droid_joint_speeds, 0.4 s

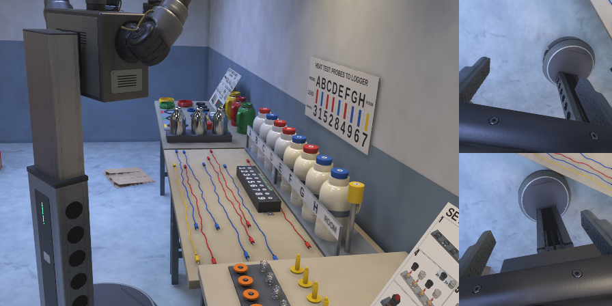R joints 135 0 -80 110 -80 45 -151, 322 24 1341, -1 0 -100, 0 -100 0, 110. L joints -11 136 12 118 -62 37 138, 399 459 1266, -1 0 -100, 0 -100 0, 110. Torso joints 858. Base. Camera -764 -1391 1460, 70 65 -31, 69 -72 5

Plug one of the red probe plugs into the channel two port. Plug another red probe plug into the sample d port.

[-0.02, 0.02, -0.05, -0.04, -0.01, -0.01, -0.08, 0.00, -0.09, 0.03, 0.03, -0.06, 0.03, 0.01, 0.00, 0.00, 0.000, 0.035, 0.000, -0.032]
